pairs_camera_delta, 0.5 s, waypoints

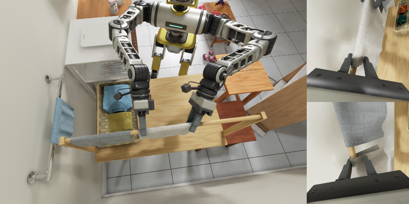R -36 106 554, 7 98 16, -7 -15 99, 34. L 140 90 564, -32 90 28, -9 -32 94, 35. Base. Camera 885, 0 -39 -92

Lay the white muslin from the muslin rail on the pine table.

R: position x=+0 y=-2 z=-2 rotation rx=-0.2 ry=+0.1 rz=+0.2 grip=-6 | L: position x=+0 y=-6 z=-4 rotation rx=+0.1 ry=+0.4 rz=-0.2 grip=-6
